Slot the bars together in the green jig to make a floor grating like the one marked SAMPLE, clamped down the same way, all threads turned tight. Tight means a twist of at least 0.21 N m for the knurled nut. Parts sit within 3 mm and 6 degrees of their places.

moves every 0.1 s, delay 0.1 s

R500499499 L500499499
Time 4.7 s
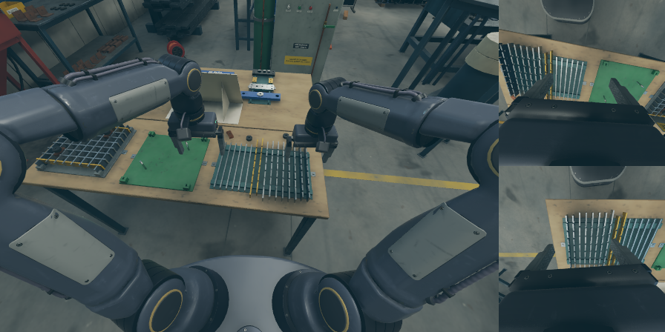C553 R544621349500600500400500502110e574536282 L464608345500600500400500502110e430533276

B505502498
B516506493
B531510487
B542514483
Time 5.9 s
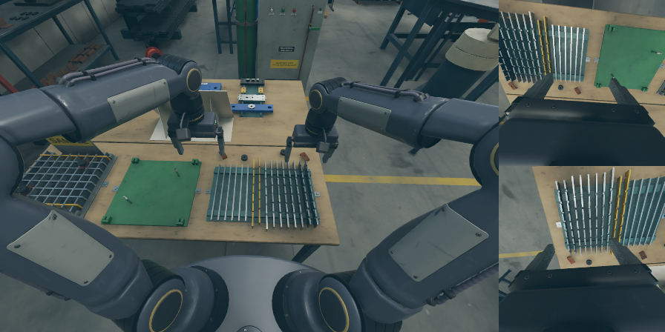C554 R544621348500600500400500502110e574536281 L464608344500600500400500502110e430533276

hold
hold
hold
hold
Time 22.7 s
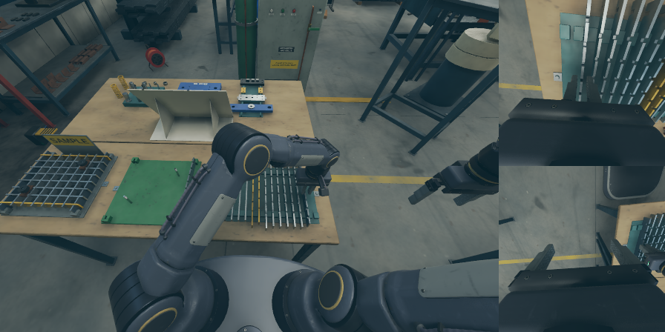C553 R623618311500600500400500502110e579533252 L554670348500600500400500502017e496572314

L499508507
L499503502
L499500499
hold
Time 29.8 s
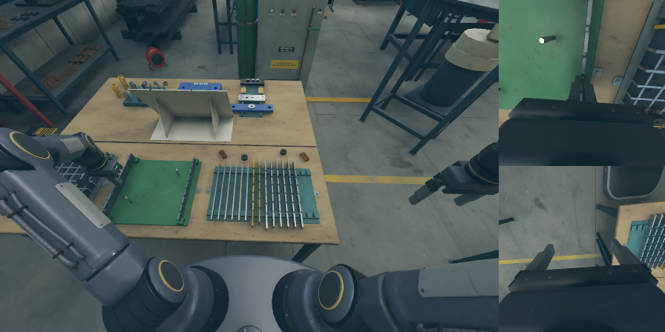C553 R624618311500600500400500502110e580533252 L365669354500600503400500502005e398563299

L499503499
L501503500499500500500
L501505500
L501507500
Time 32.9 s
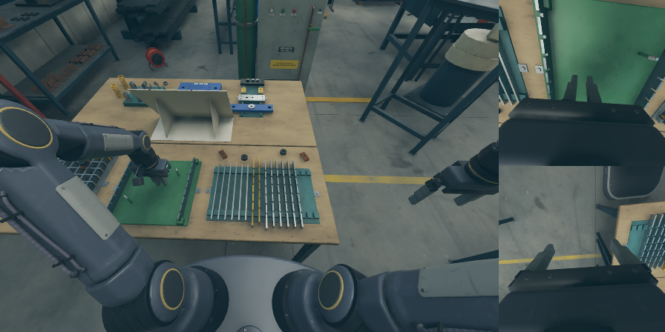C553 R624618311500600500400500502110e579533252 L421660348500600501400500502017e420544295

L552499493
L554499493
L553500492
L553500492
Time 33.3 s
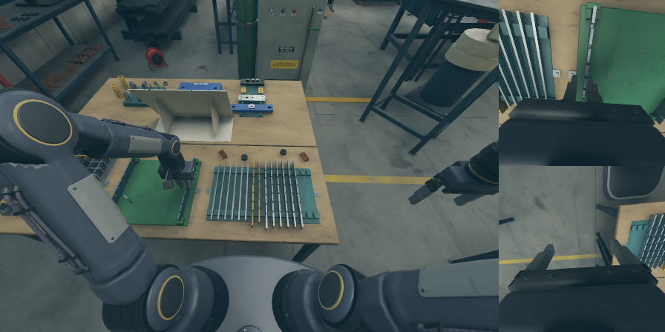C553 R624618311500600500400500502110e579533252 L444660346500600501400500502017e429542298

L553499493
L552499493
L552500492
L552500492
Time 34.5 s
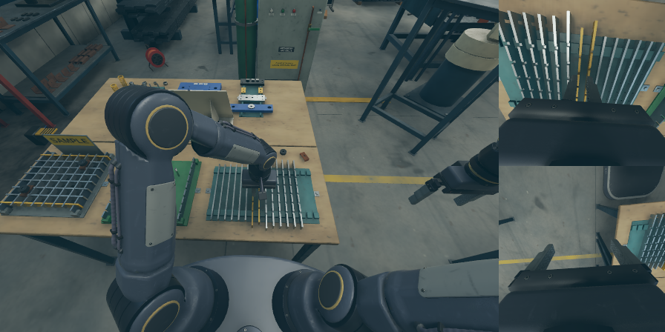C553 R624618311500600500400500502110e579533252 L510660338500600501400500502017e466546305

L551499493
L551500493
L549501492
L543503493
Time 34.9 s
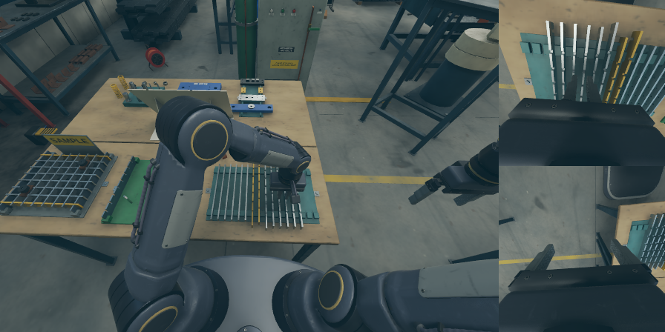C553 R623618311500600500400500502110e579533252 L533660336500600500400500502017e480551306

L532508496
L520511497
L509507498
hold
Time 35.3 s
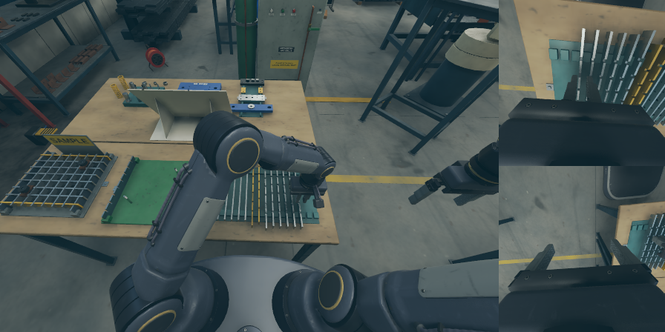C553 R623618311500600500400500502110e579533252 L548664334500600500400500502017e491559306

L499500499
hold
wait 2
L498499499
hold
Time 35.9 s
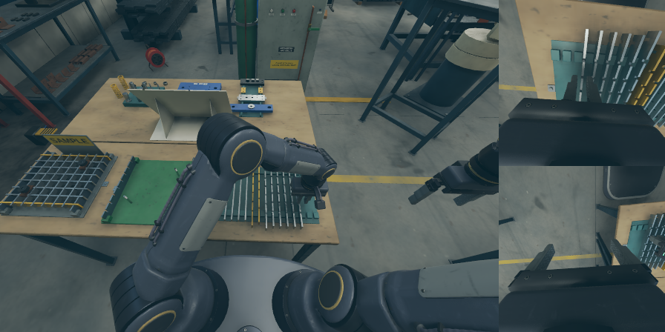C553 R623618311500600500400500502110e579533252 L548664334500600501400500502017e491558306

L498499499
hold
hold
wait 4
L499505512
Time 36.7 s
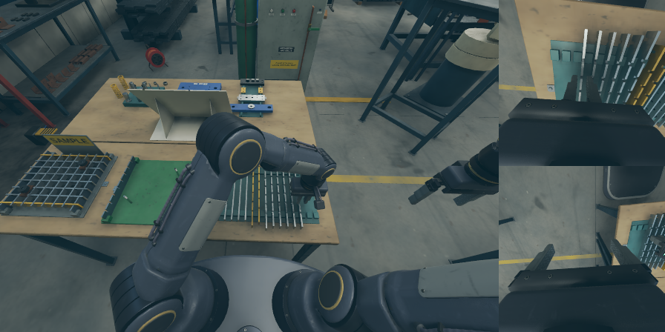C553 R623618311500600500400500502110e579533252 L548664334500600501400500502017e491558306

L500511525
L500516533499500500500
L500518533
L499517525
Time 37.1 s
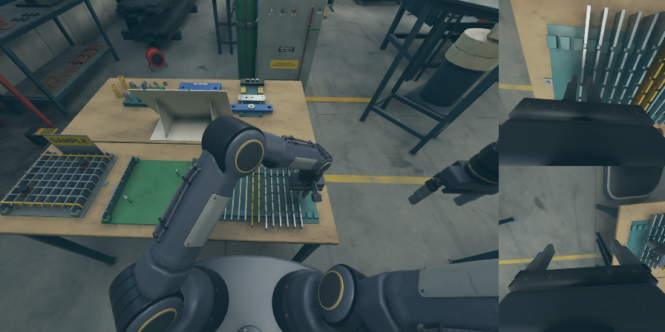C553 R623618311500600500400500502110e579533252 L548670345500600500400500502017e493568313

L499514516501500500483
L499509508
L499504502
hold
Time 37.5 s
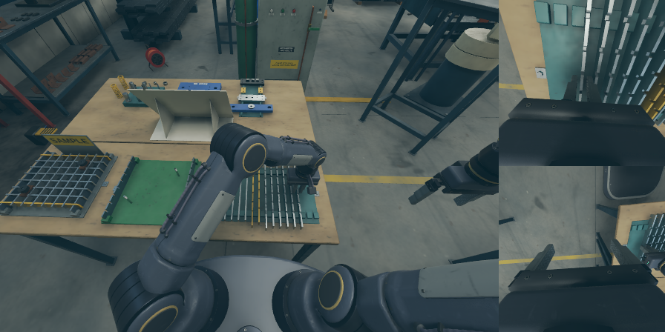C553 R623618311500600500400500502110e579533252 L548675351500600500400500502006e494572316

hold
hold
hold
L499487499
L499473499
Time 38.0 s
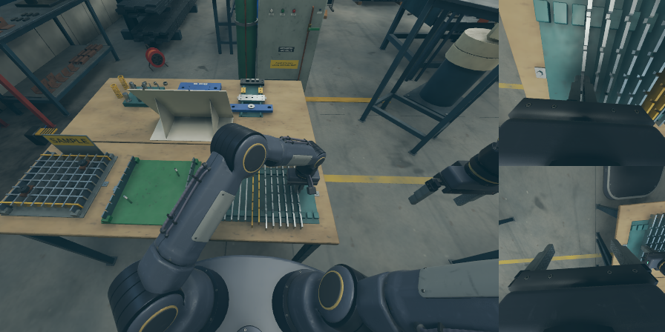C553 R623618311500600500400500502110e579533252 L548674351500600500400500502005e493571315

L495459500500498500500
L488456501500495500500
L473466504500491500500
L457480507500487500500
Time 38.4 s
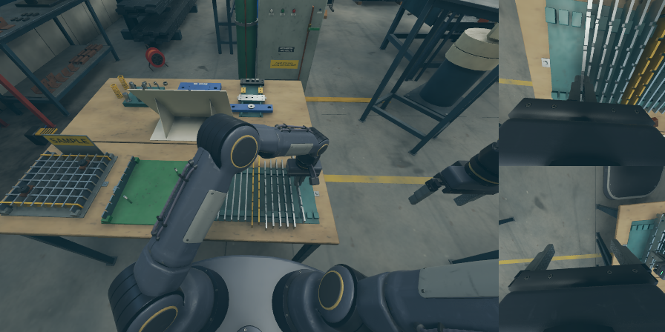C553 R623618311500600500400500502110e579533252 L542658352500600500400500495005e486561312

L449492508500484500500
L447496508500483500500
L448498508500484500500
L448498508500484500500
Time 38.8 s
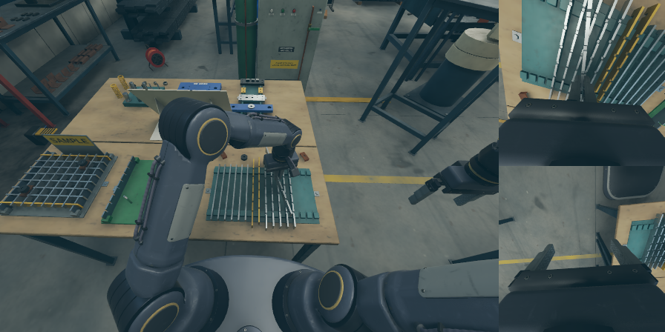C553 R623618311500600500400500502110e579533252 L520657356500600500404500471005e474553311

L448498508500484500500e470490500
L448498508500484500500
L447498509500484500500
L447498508500484500500
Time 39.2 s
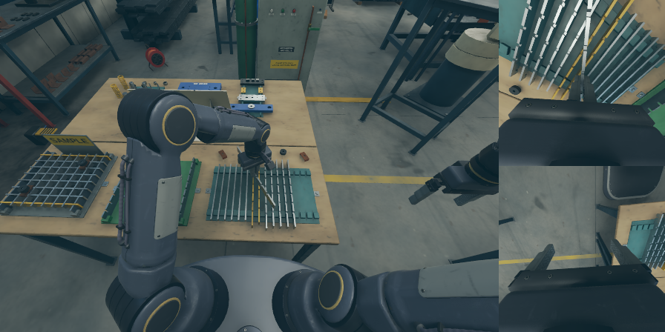C553 R623618311500600500400500502110e579533252 L500656359500600500413500451005e464550310

L449498508500484500500
L447498508500483501500
L446499508500483501500
L448499508500484500500
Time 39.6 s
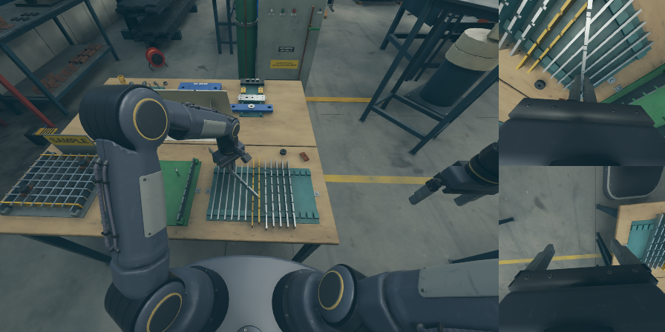C553 R624618311500600500400500502110e579533252 L475656363500600500430500429005e451547309

L447498509500484500500
L448498508500484500500
L447498509501484500500
L448499508500484500500
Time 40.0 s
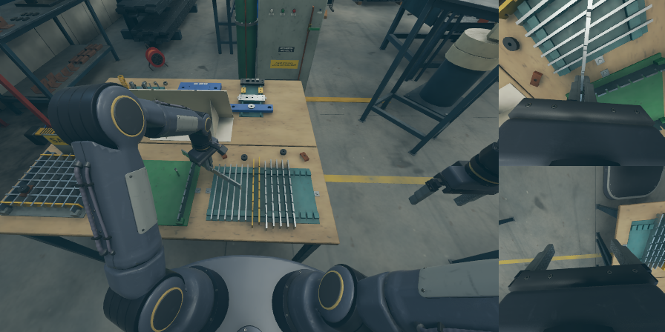C553 R624618311500600500400500502110e579533252 L453656367500600500449500414005e442547308

L448498508500484501500
L446498509500483501500
L448498509501484500500
L448499508501484500500
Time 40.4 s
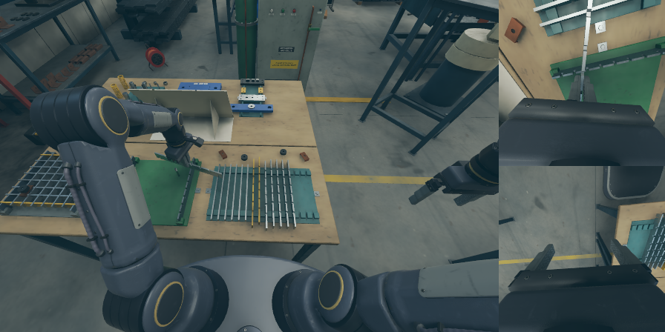C553 R624618311500600500400500502110e579533252 L433656370500600500469499405005e437548309

L447499508500484500500
L449500508500484500500
L452502508500487501500
L459507506500491501500
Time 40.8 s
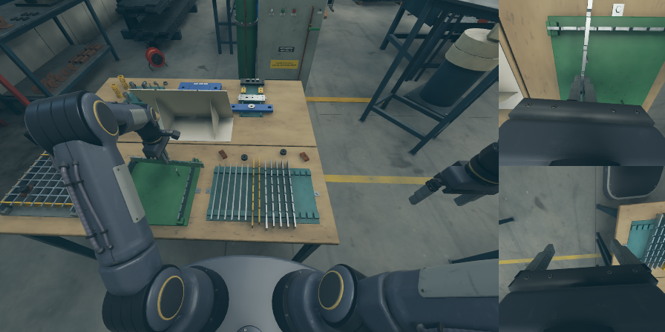C553 R624618311500600500400500502110e579533252 L409657374500600500494500400005e427554312

L471512504
L484515502501499500500
L495509500
L499503498
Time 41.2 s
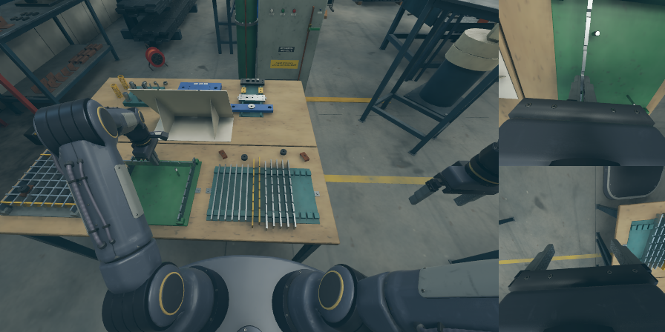C554 R624618311500600500400500502110e580533252 L400663375500600500498500400005e424559315

hold
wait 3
L501497500
hold
L501498499
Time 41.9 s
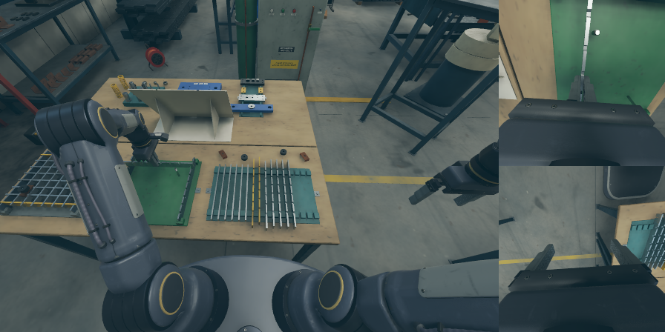C553 R624618311500600500400500502110e579533252 L400663375500600500498500400005e424559315

hold
hold
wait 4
L500503499
L500507499
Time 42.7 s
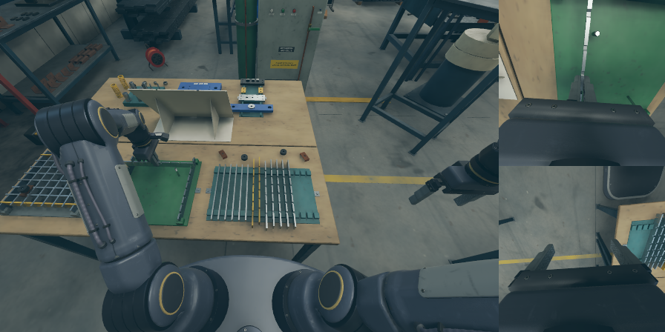C553 R624618311500600500400500502110e579533252 L401663375500600500498500400005e424559316

L500509499
L500507499
L500506499
L500504498
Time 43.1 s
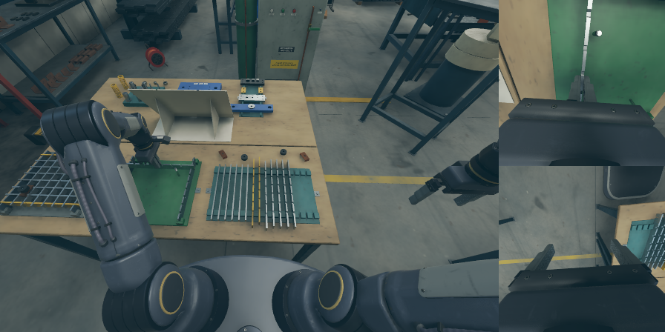C553 R624618311500600500400500502110e579533252 L401668375500600500498500400005e423561317

L500504499
L500504501
L500507500
L500509499
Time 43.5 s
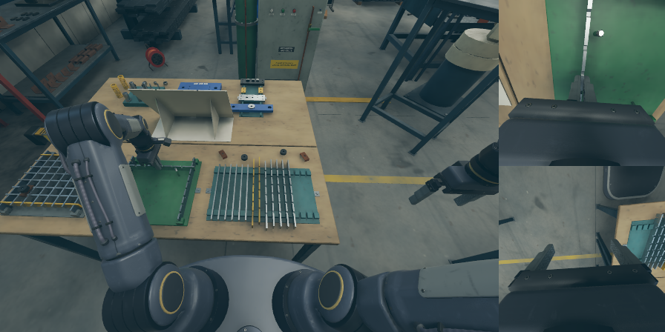C553 R624618311500600500400500502110e579533252 L401670375500600500498500400005e423562318

L500506499
hold
L500500499
hold
L500501499500500500512
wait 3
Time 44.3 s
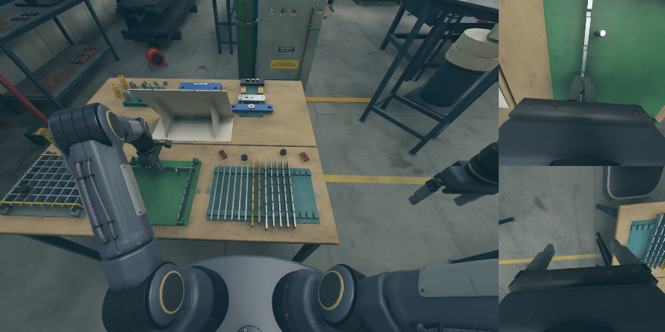C553 R624618311500600500400500502110e579533252 L400672375500600500498500400005e423564319

hold
hold
hold
hold
L500487499
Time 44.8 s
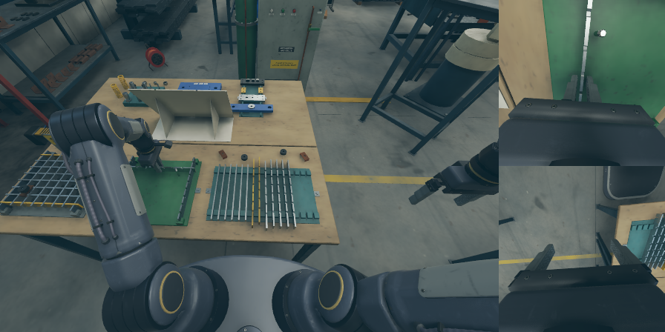C553 R624618311500600500400500502110e579533252 L401672375500600500498500400017e423564319

L503474498
L516470494500505500500
L531475490500510500500
L542485487500514500500e512480486
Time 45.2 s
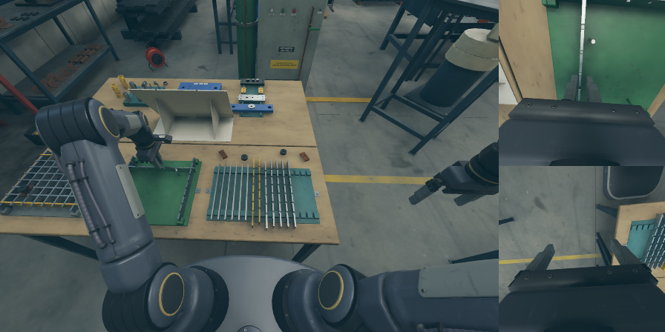C553 R624618311500600500400500502110e579533252 L407662373500600500491500400017e426556314

L548494485500516500500e513483488
L549499484499517500500e515487491
L551500483499517500500
L551499484500517500500
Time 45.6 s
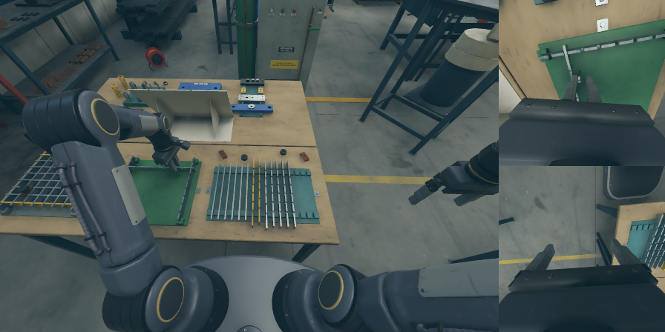C553 R624618311500600500400500502110e579533252 L426661368499600500469500405017e431550310

L550499484500517500500
L549499484500517499500
L549499484500517499500
L551500483500517500500
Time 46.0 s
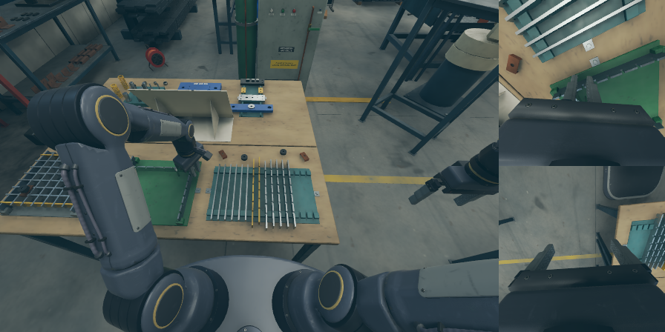C553 R624618311500600500400500502110e579533252 L448660362500600500446500416017e438546307

L550500484500517500500
L551499484500517500500
L548499484500516500500
L550499484500517499500
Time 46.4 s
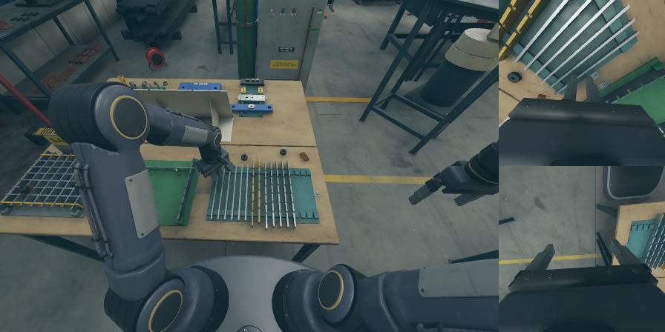C553 R624618311500600500400500502110e579533252 L472660354499600501425500434017e450544306

L549500484499517499500
L548500484500517500500
L550499483500517500500
L551499483500517500500
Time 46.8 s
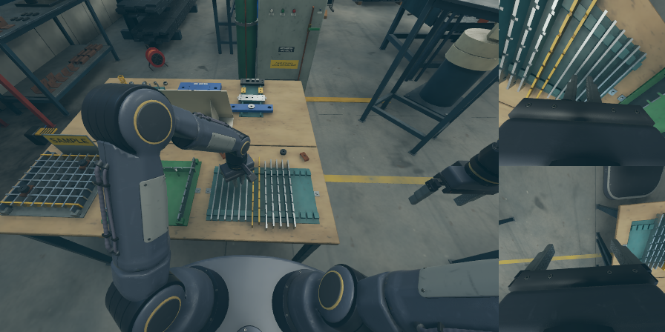C553 R624618311500600500400500502110e579533252 L494660348499600500410500456017e460545306

L550500484500517499500
L549500484500517499500
L548499484500517500500e523509503
L550499484500517500500e525511503
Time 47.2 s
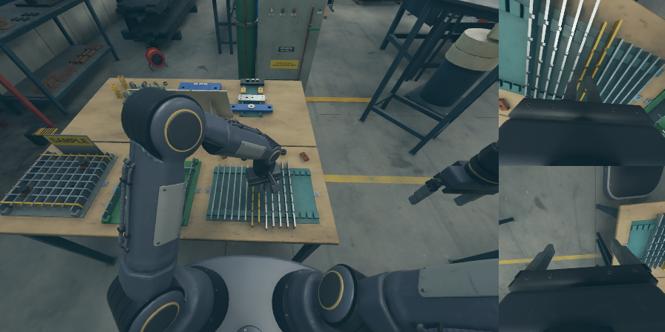C553 R624618311500600500400500502110e579533252 L513661342500600500403500477017e468547306

L548500485500516499500
L546501485500514499500
L541503486500510499500
L529507490500505500500
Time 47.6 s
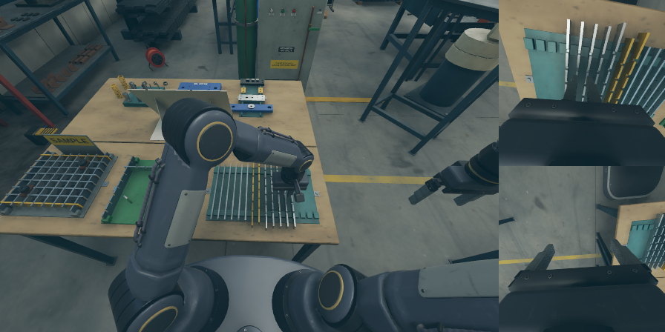C553 R623618311500600500400500502110e579533252 L534661336500600500400500499017e480552307

L519510493
L509507496
hold
hold
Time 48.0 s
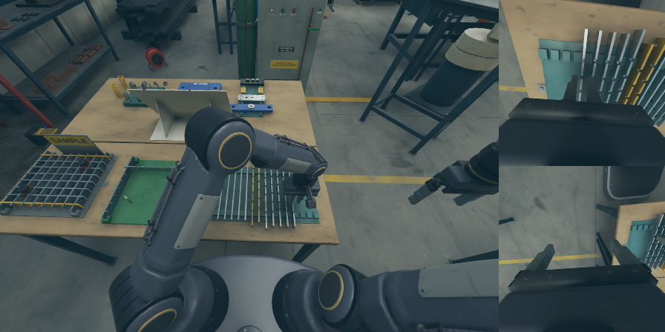C553 R623618311500600500400500502110e579533252 L541664334499600500400499502017e487556307

L499499500
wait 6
L498500499
hold
hold
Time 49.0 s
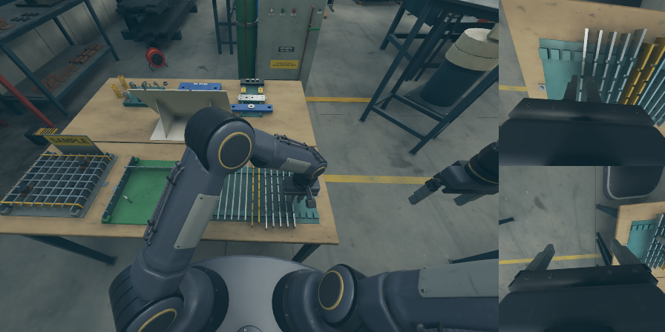C553 R623618311500600500400500502110e579533252 L541664334500600500400500502017e487556307

hold
L499505512
L499511525
L499516532
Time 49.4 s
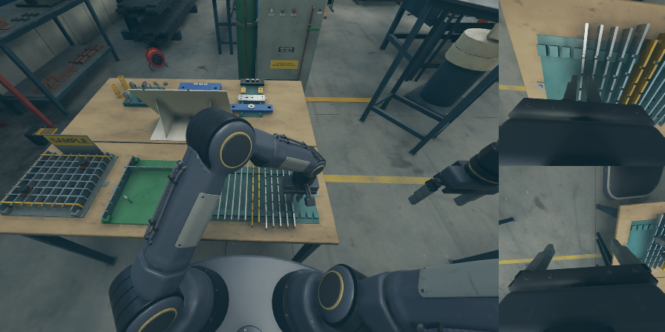C553 R623618311500600500400500502110e579533252 L541667340500600500400500502017e487560310

L500517531
L499517524
L499515516501500499483
L499509508
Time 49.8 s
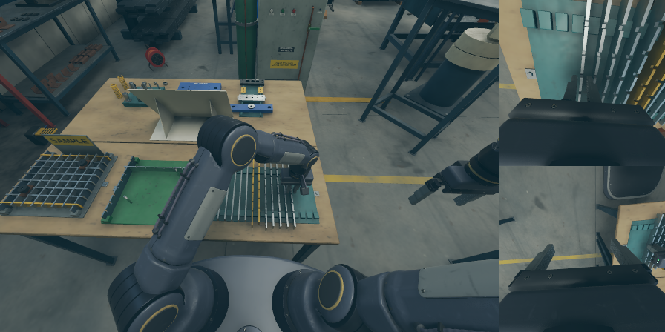C553 R623618311500600500400500502110e579533252 L541674350500600500400500502017e489567315

L499503502
hold
hold
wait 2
L499486499
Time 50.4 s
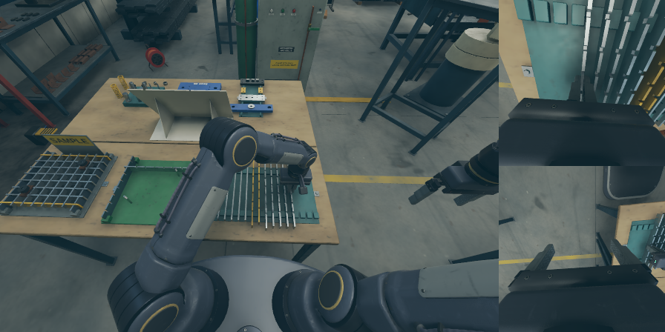C553 R623618311500600500400500502110e579533252 L541675351500600500400500502005e489569316

L498472499
L494459500500498500500
L487457500500495500500
L471467503500489500500
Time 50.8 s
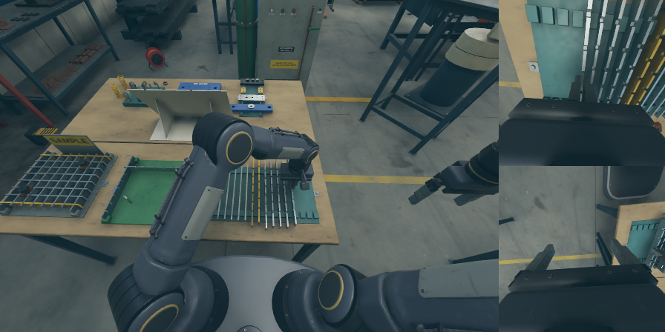C553 R623618311500600500400500502110e579533252 L540663351500600500400500500005e484560313

L455480505500485500500
L447492506500483500500
L445496506500482500500
L446498505500482500500
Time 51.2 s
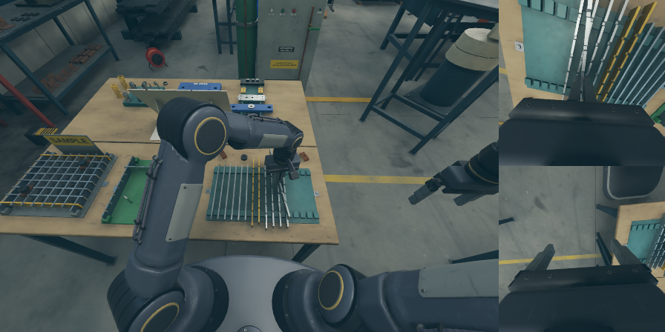C553 R623618311500600500400500502110e579533252 L521656353500600500403500477005e471551310

L447498506500483500500
L446498506500483501500
L446498506500483501500e472492497
L445498505500482500500
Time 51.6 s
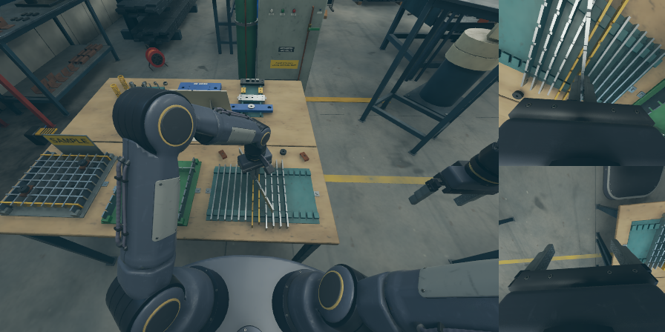C553 R623618311500600500400500502110e579533252 L501656356500600500410500456005e463548308

L447499505500483500500
L445499506500482500500
L446498506500483500500
L447498506500483500500
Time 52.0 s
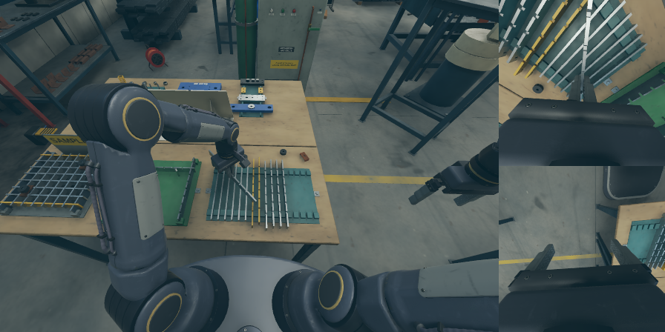C553 R624618311500600500400500502110e579533252 L477656358500600500426500433005e451545307

L446498506500483501500
L446498505500482501500
L446498505500482500500
L446499506500483500500
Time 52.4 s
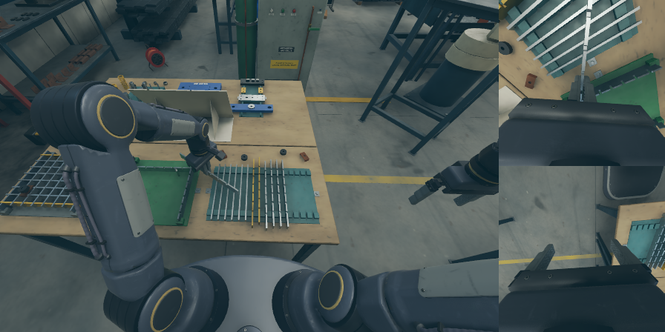C553 R624618311500600500400500502110e579533252 L454656361500600500445500416005e442544305

L447499506500483500500
L447498506501483500500
L445498506501482501500
L446499506500482501500
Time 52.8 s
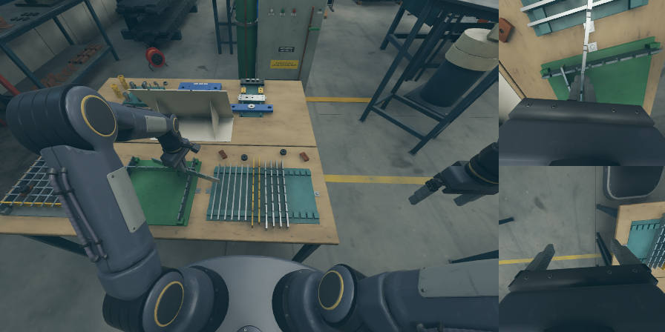C553 R624618311500600500400500502110e579533252 L431656363500600500469500405005e433546305

L448500505500483500500
L450502505500486500500
L456506504500490500500
L471512503
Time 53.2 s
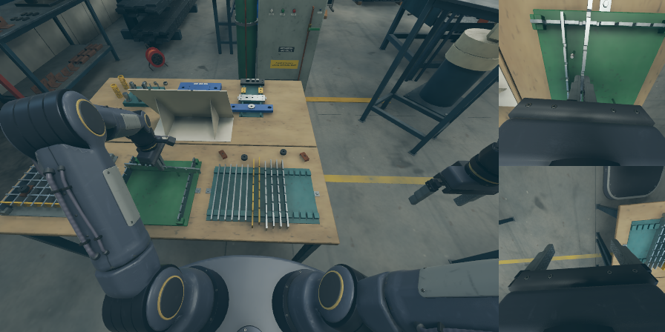C553 R624618311500600500400500502110e580533252 L406657366500600500496500400005e425551308

L484515501501499501500
L495510500
hold
hold
